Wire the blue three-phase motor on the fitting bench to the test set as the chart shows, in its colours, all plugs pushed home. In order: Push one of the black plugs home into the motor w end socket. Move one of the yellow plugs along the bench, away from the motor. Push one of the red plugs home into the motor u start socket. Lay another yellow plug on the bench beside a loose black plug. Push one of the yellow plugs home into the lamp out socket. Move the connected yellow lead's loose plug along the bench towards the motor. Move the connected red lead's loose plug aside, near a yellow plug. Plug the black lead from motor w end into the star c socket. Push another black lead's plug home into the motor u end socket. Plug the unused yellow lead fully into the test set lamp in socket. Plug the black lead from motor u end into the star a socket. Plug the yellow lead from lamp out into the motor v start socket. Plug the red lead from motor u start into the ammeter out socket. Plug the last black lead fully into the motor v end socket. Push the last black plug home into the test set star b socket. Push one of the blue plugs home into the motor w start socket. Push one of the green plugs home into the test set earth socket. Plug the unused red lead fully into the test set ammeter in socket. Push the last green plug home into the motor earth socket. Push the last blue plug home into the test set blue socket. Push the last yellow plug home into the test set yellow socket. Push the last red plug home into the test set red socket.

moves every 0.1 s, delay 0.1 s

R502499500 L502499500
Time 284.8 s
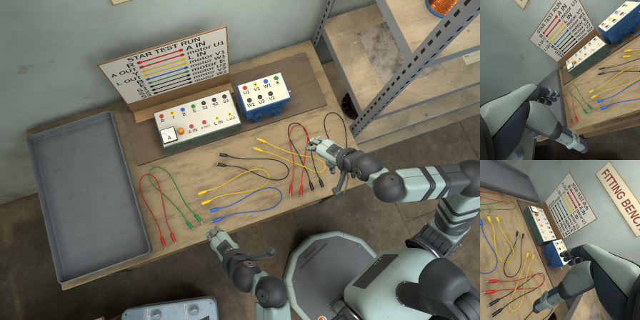C577 R558768312500600499434501575081t513490603i518589604m503590605r489590602e640725289 L489773252501600500567499426081t513510603i518411604m503411605r489410602e523737172

R502498500 L502497500
R501493500e499494501 L501492500e500493501
R501486499e499486501 L501486499e499486501
R502480499e499481500 L502480499e499481501
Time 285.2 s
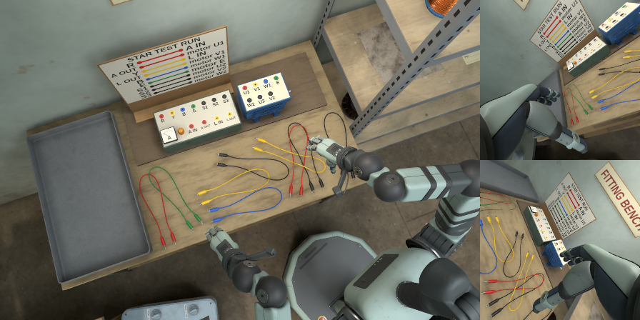C577 R558765312500600499434501575081t513490603i518589604m503590605r489590602e640724289 L489770252501600500567499426081t513510603i518411604m503411605r489410602e523736173

R502475499e498479498 L502475499e501478503
R502473500e498479498 L502473500e502477503
R502477500e498480500 L502477500e501479502
R501480500e499480500 L501480500e500480502
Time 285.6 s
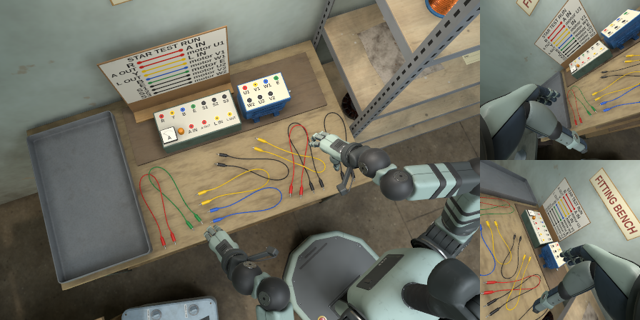C577 R558755312500600499434501575081t513490603i518589604m503590605r489590602e640715288 L489760252501600500567499426081t513510603i518411604m503411605r489410602e523727173

R501480500e499480500 L501480500e499480501
R502480499e499480501 L502479500e499480501
R502480499e499480502 L502479499e499480501
R502479500e499480501 L502479499e500479501
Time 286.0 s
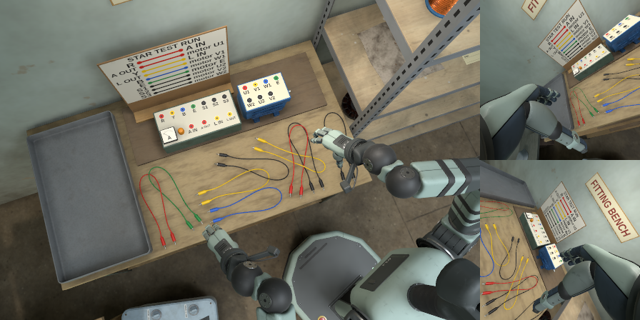C577 R558746312500600499434501575081t513490603i518589604m503590605r489590602e640706288 L489751252501600500567499426081t513510603i518411604m503411605r489410602e523718173

R502479500e499480500 L502479500e500479501
R502479500e499480500 L502479500e500480502
R501479500e499480501 L501479500e499480502
R501481500e499480502 L501481500e498480501
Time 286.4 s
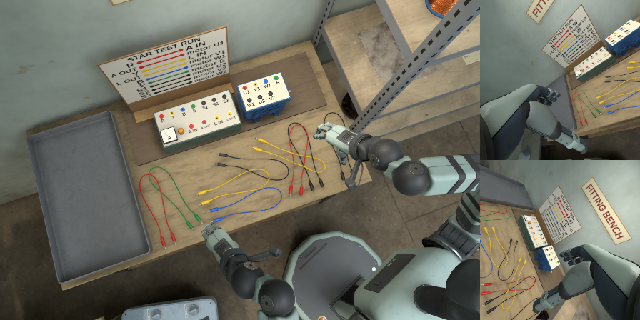C577 R558737312500600499434501575081t513490603i518589604m503590605r489590602e640697288 L489742252501600500567499426081t513510603i518411604m503411605r489410602e523709173

R502487499e500482504 L502486500e497483499
R502494499e500491504 L502493499e497491500
R502498500
L501499500
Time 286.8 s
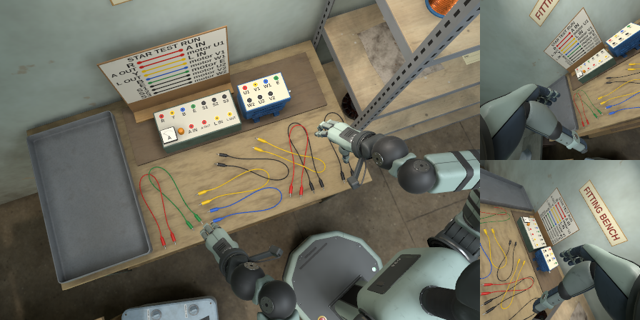C577 R558733312500600499434501575081t513490603i518589604m503590605r489590602e640690289 L489737252501600500567499426081t513510603i518411604m503411605r489410602e522702172

hold
hold
hold
B502503497
B507510491
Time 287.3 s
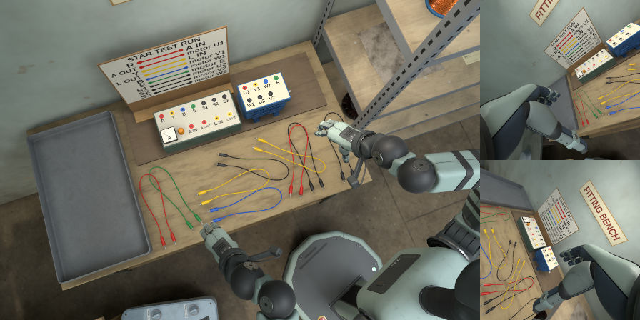C577 R558732312500600499434501575081t513490603i518589604m503590605r489590602e640690289 L489737252501600500567499426081t513510603i518411604m503411605r489410602e522702172

B514520483
B520529474
B526537467
B530543462
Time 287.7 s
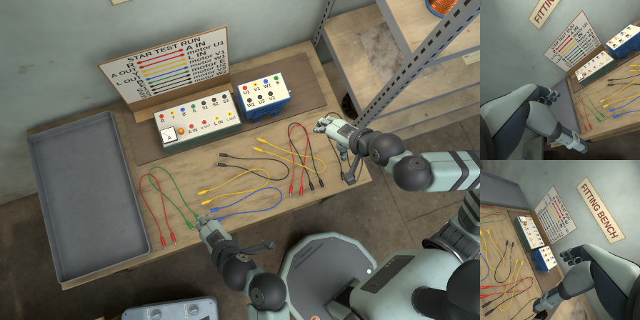C577 R555732315499600499437500578081t513490603i518589604m503590605r489590602e634690287 L484737258500600500563500422081t513510603i518411604m503411605r489410602e511702177

B534548458
B537551454
B538551453
B539552452
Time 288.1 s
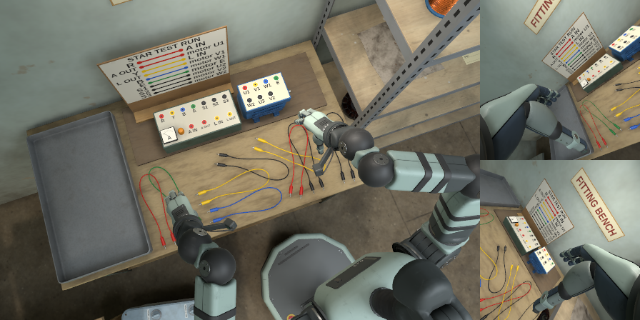C577 R542732320500600499448501585081t513490603i518589604m503590605r489590602e619690283 L464737273501600500553499415081t513510603i518411604m503411605r489410602e483702189

B537551454
B533547458
B530543461
B525535468
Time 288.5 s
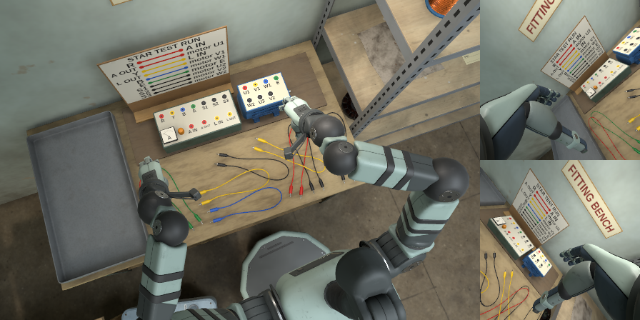C577 R531733329500600499460501592081t513490603i518589604m503590605r489590602e603690281 L447738293501600499540499408081t513510603i518411604m503411605r489410602e454702207

B520528474
B514520483
B508511490
hold
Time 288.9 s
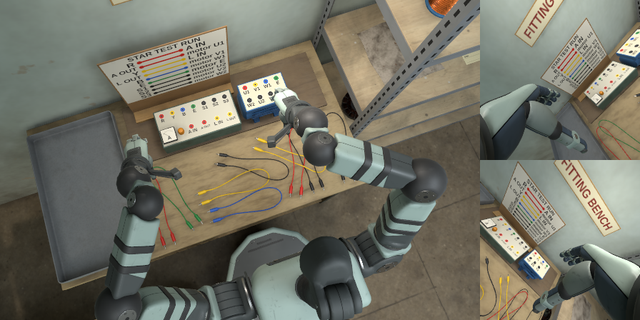C577 R525732334500600499468501595081t513490603i518589604m503590605r489590602e594690281 L439738305501600499533499406081t513510603i518411604m503411605r489410602e439702219

hold
hold
hold
hold
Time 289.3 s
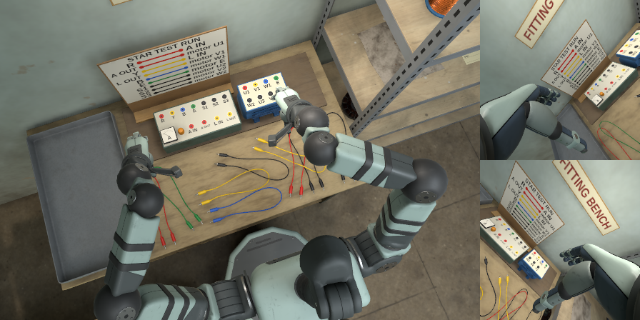C577 R526732334500600499468500595081t513490603i518589604m503590605r489590602e593690281 L440737306500600500532500405081t513510603i518411604m503411605r489410602e438702220

hold
hold
hold
hold
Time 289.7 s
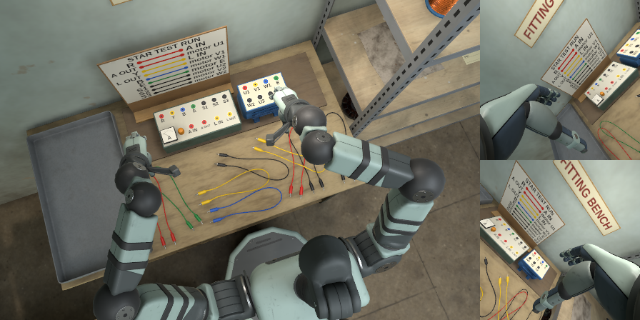C577 R525733335500600499468501595081t513490603i518589604m503590605r489590602e592690281 L438738306501600499532499405081t513510603i518411604m503411605r489410602e438702220

hold
Lm500501500
Li498500500m500513500r500507501
Li497500500m500540488r500532497
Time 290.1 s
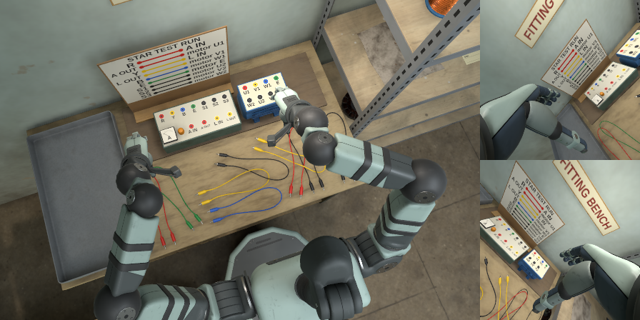C577 R526732334500600499468501595081t513490603i518589604m503590605r489590602e592690281 L439737306501600500532499405081t513510603i518411604m503411605r489410602e438702220

Li496500500m501546471r501553476
Li497500500m502535460r502546460
Lm502515469r501523459
Li499500500
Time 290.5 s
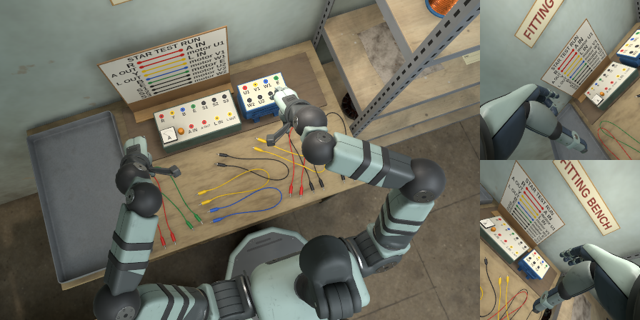C577 R525732335500600499468501595081t513490603i518589604m503590605r489590602e592690281 L439737306501600499532499405063t513510603i514411604m504459578r491462581e438702220

hold
Lr501500496
Rm500499500
Ri498500500m500487500r500493501 Lr500500499
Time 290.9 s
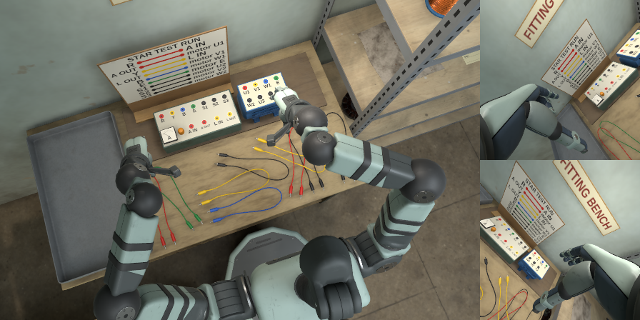C577 R525732335500600499468501595081t513490603i518589604m503590605r489590602e592690281 L439737306501600500532499405061t513511603i513411604m505463563r492466556e438702220

Ri497500500m500460488r500468497
Ri496500500m501454471r501447475
Ri497500500m502464460r502455458
Rm502484469r502477462
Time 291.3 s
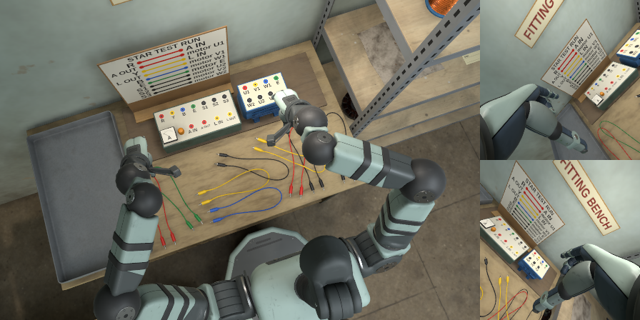C577 R525732335500600499468501595065t513490603i514589604m504545586r491545590e592690281 L439737306501600500532499405061t513511603i513411604m505463563r491466556e438702220

Ri499500500r501495479
Rm500499495
Rr500500495
R507500497499498500500t500503501i500497501 L506500499500498499500t500497501i500503501
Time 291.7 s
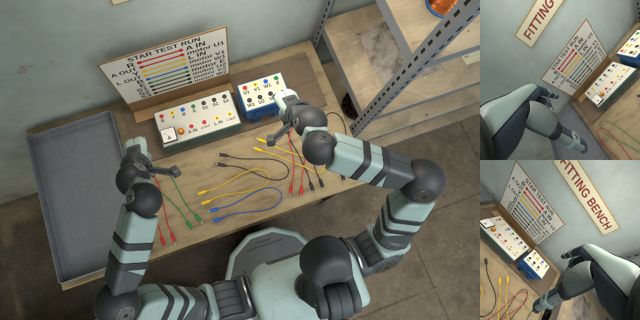C577 R525732335500600499468501595061t513489603i513589604m505536563r492533559e592690281 L439737306501600500532499405061t513511603i513411604m505463563r491466556e438702220

R516501494498495501500t500507501i500494501 L515501498499496496500t500493501i500506501
R528507491496491503500t500510501i500491501 L526508496498493492500t500490501i500509501
R539517488493488504500t500511500i500490500 L535518495497489489500t500489500i500510500
R542527486492486504500t500510500i500490500 L537527496497487488500t500490500i500510500
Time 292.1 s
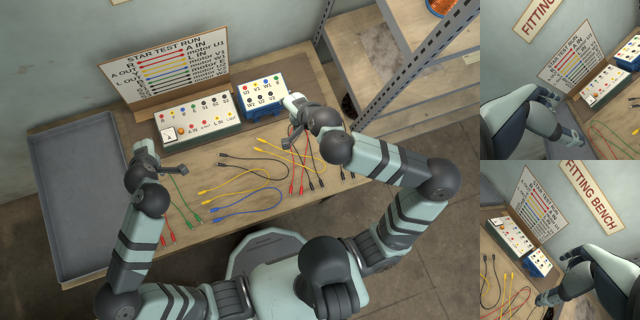C577 R533735332498600494459504591048t513498605i513581605m505537563r492534556e602692282 L446740305510600498540494409049t513502605i513419605m505463563r491466556e439702221

R538534487492484504500t500510500i500490500 L532533497497487487500t500489500i500511500
R533538489491484504500t500511500i500489500 L526538496497487486500t500489500i500511500
R529541490491485504500t500512500i500489500 L522541496497487486500t500488500i500511500
R526542490492485504500t500510500i500495500 L519542496497486487500t500497500i500504500
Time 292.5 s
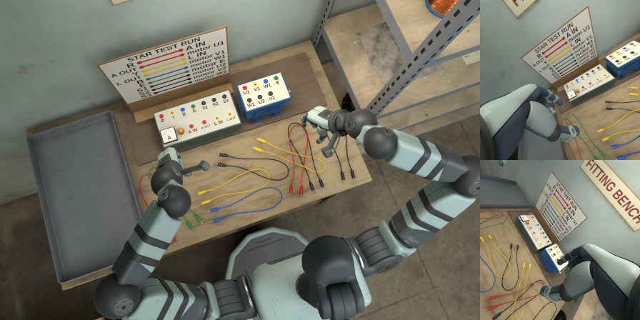C577 R550750326494598481439511578029t513510605i513568605m505537563r492534556e626705286 L461755304529596497555481419029t513489605i513433605m505463563r491466556e436705224

R525543490492484504500t500502500i500495500 L518543496497486487500t501485497i502516497m500500498r500500498
R524545491492485503500t500501500i500496500 L517543496497487487500t500502500i500501500m500501500r501500500
R522546492492485503500t500502500i500497500r500500499 L514544497497487487500t499500500i499501500e486523512
R519546493492485504500t501516497i501485497m500500498r500500498 L511545497497487487500t500501501i499498501m500500501r500500501
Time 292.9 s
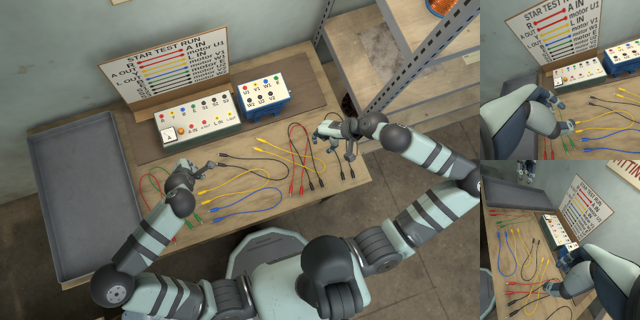C577 R561770322494595468422516560020t513516605i513561605m505536563r492534556e640721288 L469775303547588500565465432017t513482604i514442604m505463562r492466555e431711228

R517548494492485504500t500502500i500499500m501500500r500500499 L509547497497486486500t501483496i501515496m500500498r499500499
R516548494492485504500 L508547497497486486500t500499500i500499500m500499500r499500500
R515548494492485504500i499507501m500500501r500500501 L506547497498487487500t499502501i499496501
R514549494492484504500e497517513 L504545497498488488500m500500501r500500501
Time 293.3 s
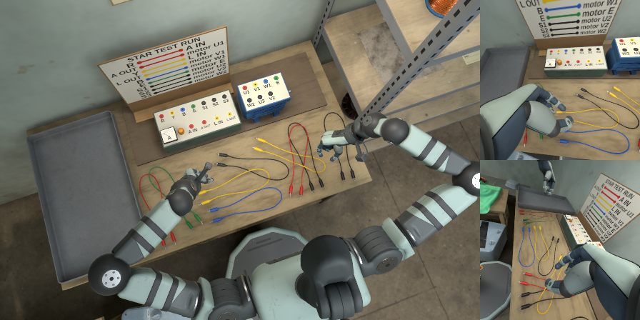C577 R568791319497589455409516539014t513520604i513558605m506536562r492534555e646734290 L474795302564577508569448449009t513476603i513446604m506463562r491466555e426722233

R512550495492484504500 L503542497498488489500
R511550496492485504500 L501535498498490491500t500501500i500499500
R510550497493485504500 L500526499499494493500
R508550497493485504500 L500515499500497496500
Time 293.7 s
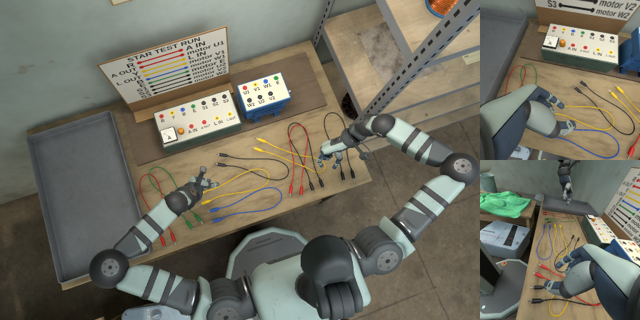C577 R574814317503583445402514514017t513519605i513560605m505536562r492534555e642740297 L475812302572567516567437462017t512481605i512440605m506463563r491466556e422733236

R507551497492485504500 L500507498
R506551498493485504500
R504551498493485504500
R503549498493486504500
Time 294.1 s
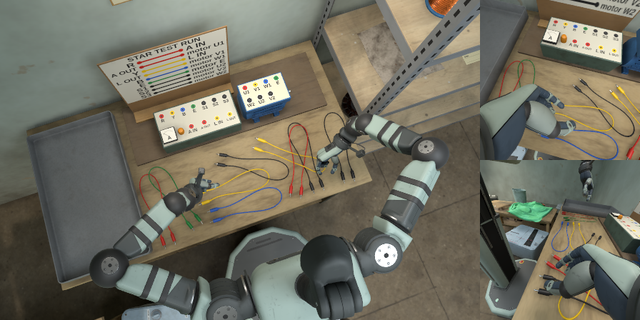C577 R577836316512577437401507490017t513519605i513560605m505536562r492534555e628747310 L475815302574565518566435463017t512481605i513440605m506463563r491466556e421736236

R502545499494487503500
R501537499495490503500
R500527498497493502500
R500517498499496501500
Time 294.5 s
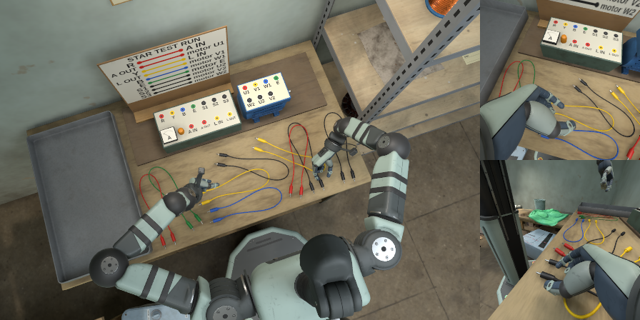C577 R578855316520571433404500472017t513519605i513560605m505536562r492534555e610762318 L475815302574565518566435463017t512481605i513440605m506463563r491466556e421736236

hold
R500501499500500500500
hold
R500499499
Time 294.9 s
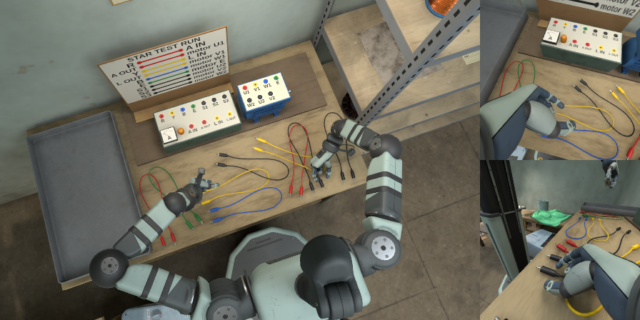C577 R578858316521571433405500469017t513519605i513560605m505536562r492534555e606767318 L475815302574565518566435463017t512481605i513440605m506463563r491466556e421736236

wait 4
R501499499 L500499498
hold
hold
hold
R501499497500501500500t500503500i500498500 L501499499
R501498496500502500500t500505499i500497500
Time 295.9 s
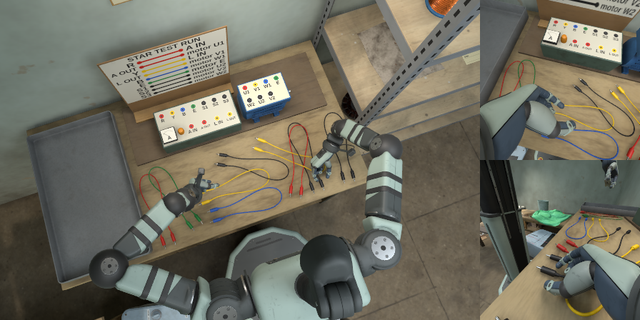C577 R578858316521571433405500469017t513519605i513560605m505536562r492534555e606767318 L475815302574565518566435463017t512481605i513440605m506463563r491466556e421736236

R500499496500502500500t501515496i501487497m500500498r500500498
R500500496t500501500i500499500m500501500r500501500
Rt500504499i500496499m500501500
R500500498t499494502i499505502m500500501r500500501
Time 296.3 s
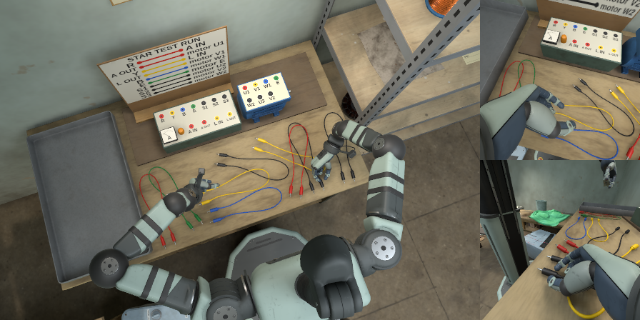C577 R578858314520571432404500472004t513528603i513552604m505536561r492534554e608766318 L475815302574565518566435463017t512481605i513440605m506463563r491466556e421736236

hold
hold
R501500499t500498500
R501501499
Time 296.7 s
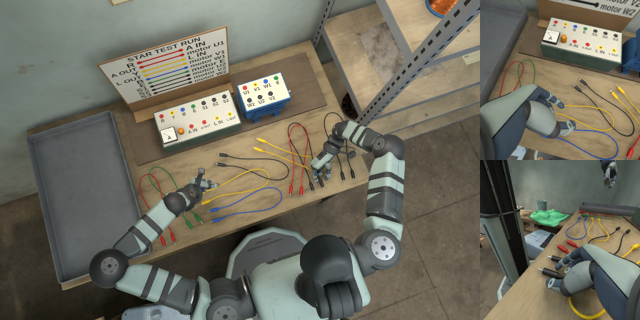C577 R578858314520571432404500472012t512523604i512557606m505537562r492534555e608766318 L475815302574565518566435463017t512481605i513440605m506463563r491466556e421736236

hold
hold
hold
R500500499
R500501499
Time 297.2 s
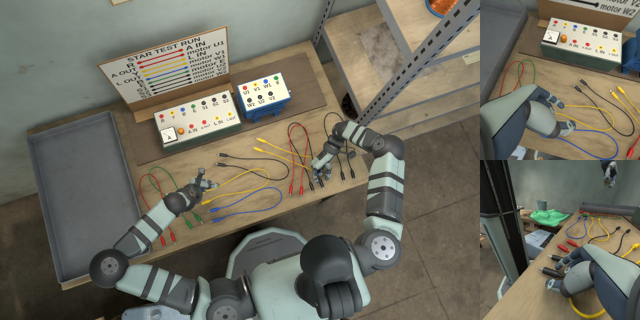C577 R578858314520571432404500472012t512522604i512557606m505537562r492534555e608767318 L475815302574565518566435463017t512481605i513440605m506463563r491466556e421736236

R500501499
hold
hold
R500501499
hold
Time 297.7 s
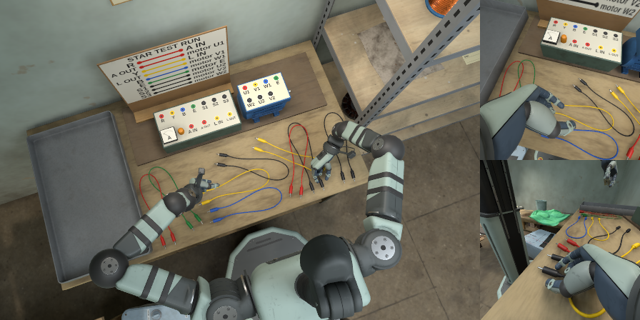C577 R578859314520571432404500472012t512522604i512557606m505537562r492534555e608767318 L475815302574565518566435463017t512481605i513440605m506463563r491466556e421736236

R500501499
hold
hold
hold
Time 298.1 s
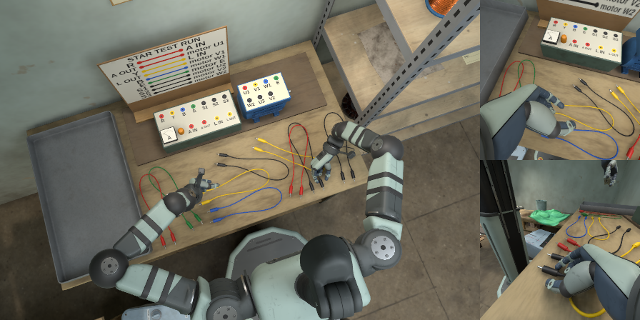C577 R578859314520571432404500472012t512522604i512557606m505537562r492534555e607768318 L475815302574565518566435463017t512481605i513440605m506463563r491466556e421736236

R501500499
R501501499
hold
R500500499
hold
Ri500499499
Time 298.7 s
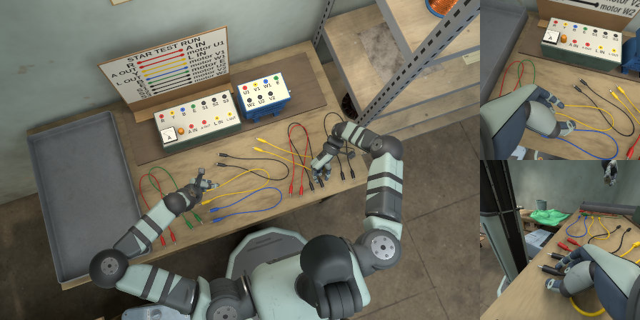C577 R578860314520571432404500472012t513522604i513557606m505537562r492534555e607768318 L475815302574565518566435463017t512481605i513440605m506463563r491466556e421736236

hold
R500501499
hold
R500501498t499499501
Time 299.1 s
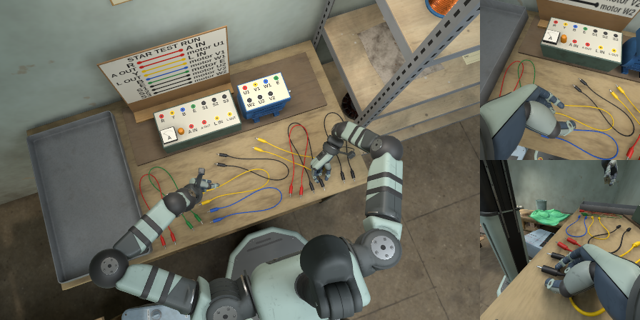C577 R578860314520571432404500472012t514522604i513556605m505537562r492534555e607768318 L475815302574565518566435463017t512481605i513440605m506463563r491466556e421736236

Ri500501501
hold
Rt498500500
Ri499502500
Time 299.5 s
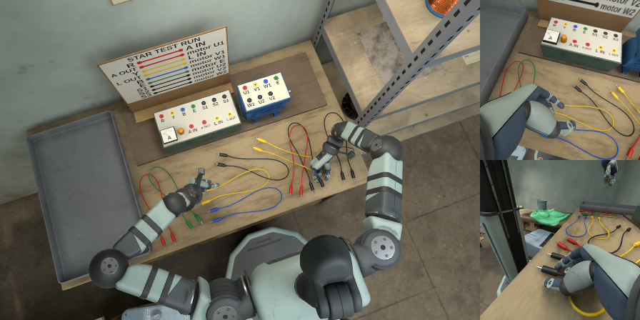C577 R578860314520571432404500472012t514521605i513556605m505537562r492534555e607768318 L475815302574565518566435463017t512481605i513440605m506463563r491466556e421736236

R500501497t497500500
R499500495
R499499495
Rt497500499
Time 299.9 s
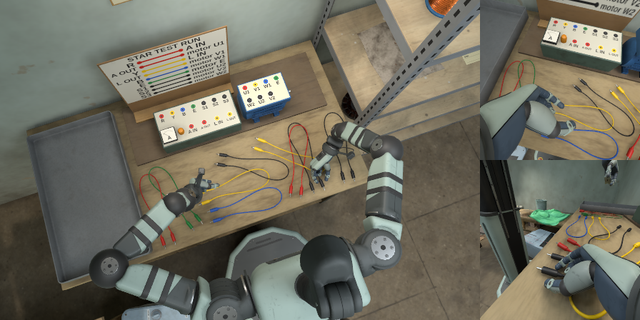C577 R578860314520571432404500472014t513521605i512557605m505537562r492534555e607768318 L475815302574565518566435463017t512481605i513440605m506463563r491466556e421736236

R500500497t497501499
Rt498501499i500499500
Rt498502500
R500501499t500505500i500496500
R500502499i500495500
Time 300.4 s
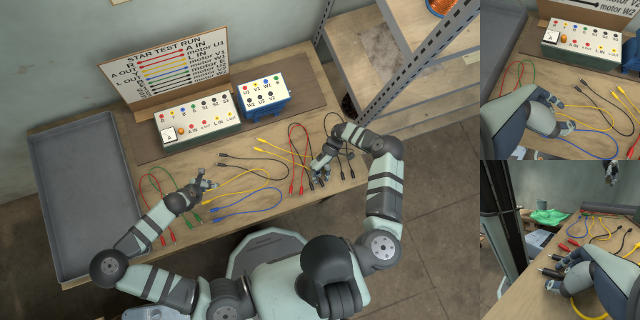C577 R578860313520571432404500472014t512520604i512557605m505537562r492534555e608768318 L475815302574565518566435463017t512481605i513440605m506463563r491466556e421736236

R500502498t500506500i501495500
Rt499506500i501494500
Rt499505500i501494500
Rt498506500i500494500
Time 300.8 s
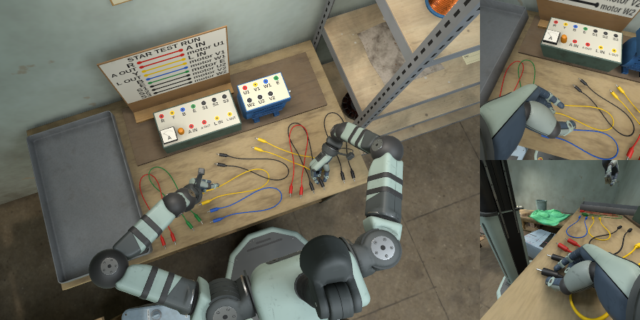C577 R577860313520571432404500472006t514525605i513552606m505537562r492534555e607768318 L475815302574565518566435463017t512481605i513440605m506463563r491466556e421736236

Rt498506500i500494500
Rt499507498i501493498
Rt500515494i503485494m500500498r500500498
Rt501522491i504479490m500500497
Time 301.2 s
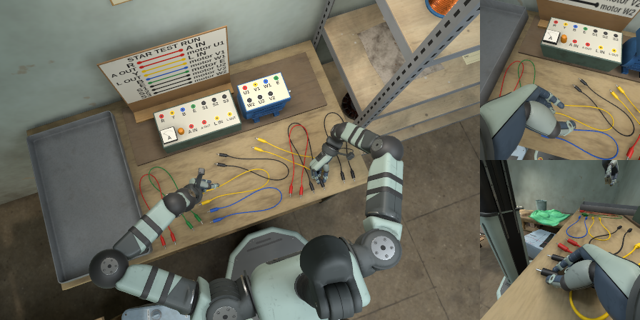C577 R577860313520571432404500472003t514527606i513549607m505537562r492534555e607768318 L475815302574565518566435463017t512481605i513440605m506463563r491466556e421736236

Rt501524491i504478490r500500497
R501500498i503478490m500500497
Rr500500498
Rm500500497r500500498
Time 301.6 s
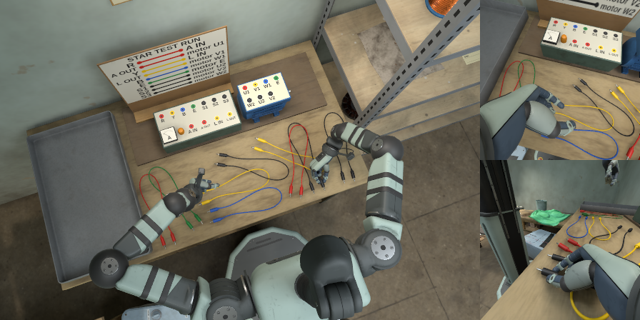C577 R578860313520571432404500472001t514529605i513548606m505537558r492534552e607768318 L475815302574565518566435463017t512481605i513440605m506463563r491466556e421736236

hold
Rm500500497r500500498
hold
Rt500521492i503480491r500500498
R500499499t500510497i501491497r500500499
R500498499t500499500i499500500m500500501r500500501
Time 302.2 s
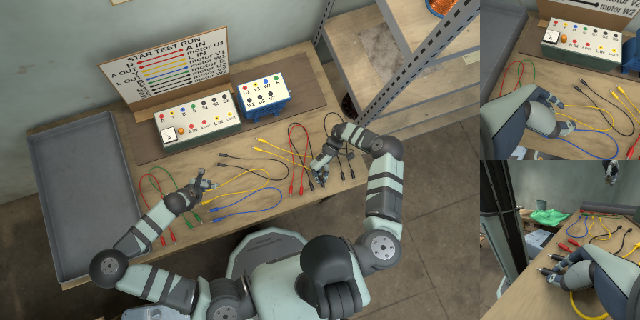C577 R578860313520571432404500472001t515529605i514548606m505537555r492534549e608768318 L475815302574565518566435463017t512481605i513440605m506463563r491466556e421736236

R501497498505500501500i499500500
R502497497511500503500t500499500i500500499
R501499497510500503500i500500499e516493496
R500502498t500499500i500502500
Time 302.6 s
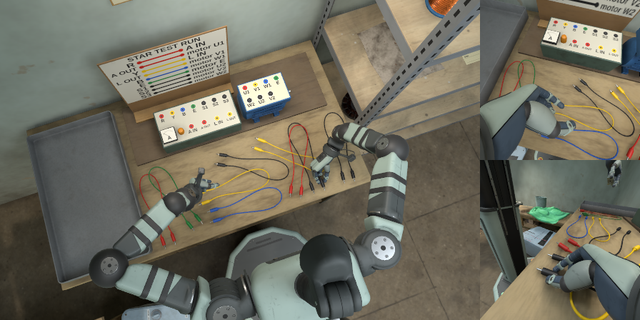C577 R578860313519576438404500472004t514526605i513550606m505537556r492534550e611764317 L475815302574565518566435463017t512481605i513440605m506463563r491466556e421736236

Rt500495499i500506500m500500501r500500501
Rt499494499i500508500m500501503r500500503
Rt498494499i499509500r500500504
R501501499t497496499i498508500m500501503
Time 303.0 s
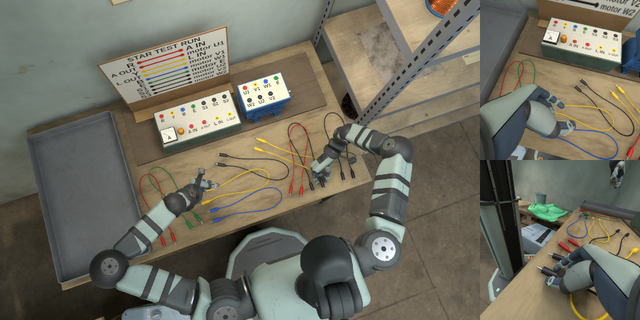C577 R578860313518579441404500472008t515524605i514552605m505537557r492534551e613765316 L475815302574565518566435463017t512481605i513440605m506463563r491466556e421736236

R501501499t497500500i498504500m500499504r500500503
Rt498505500i499498500
Rt499504501
Rt499505500
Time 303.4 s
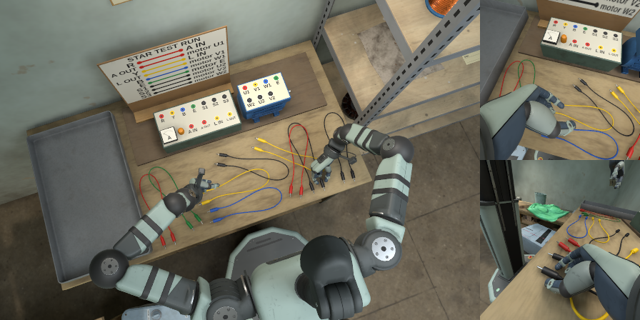C577 R578860313518579441404500472012t514522604i513556605m505537561r492534555e613765316 L475814302574565518566435463017t512481605i513440605m506463563r491466556e421736236

Rt499505500i500496500
Rt498506499i500496500
Rt498505500i500496500
Rt499505500i501495500
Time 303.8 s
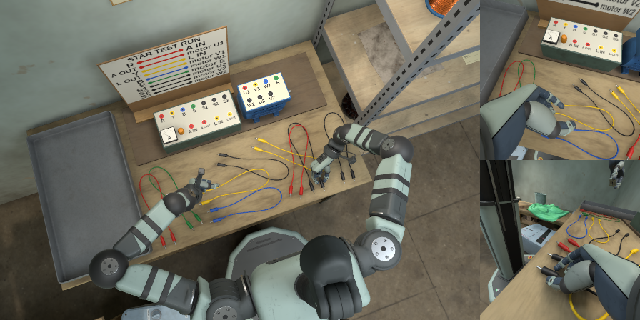C577 R577860313518579441404500472006t514527605i513554605m505536562r492534556e613765316 L475815302574565518566435463017t512481605i513440605m506463563r491466556e421736236

Rt499504500i501495500
Rt499502499i500498499
Rt499509497i501491497m500500499r500500498
Rt500516493i502484493m500500497
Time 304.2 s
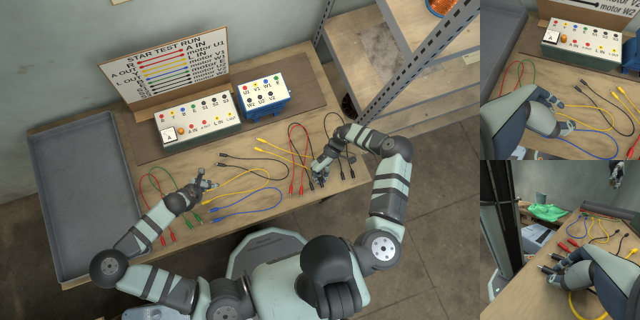C577 R577860313518579441404500472002t514529605i513552606m505536562r492534556e613765316 L475815302574565518566435463017t512481605i513440605m506463563r491466556e421736236

Rt501520492i503481492r500500497
Rm500500497
Rm500500497r500500498
Rr500500498
Rm500500497r500500498
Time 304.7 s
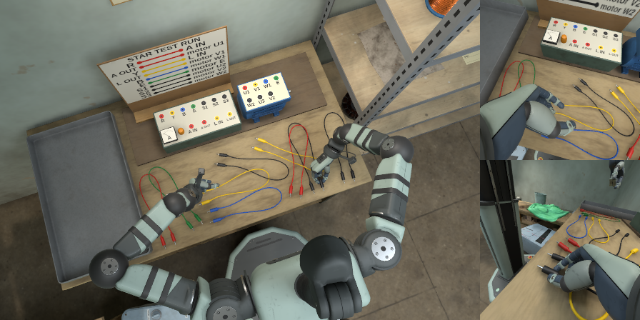C577 R577860313518579441404500472000t514531604i513550605m506537558r492534552e613765316 L475815302574565518566435463017t512481605i513440605m506463563r491466556e421736236

hold
Rm500500498r500500498
Rt501517493i503483493m500500498
Rt500508498i501492498m500500499
Rt500499500i499500500m500500501r500500501
Ri500501500
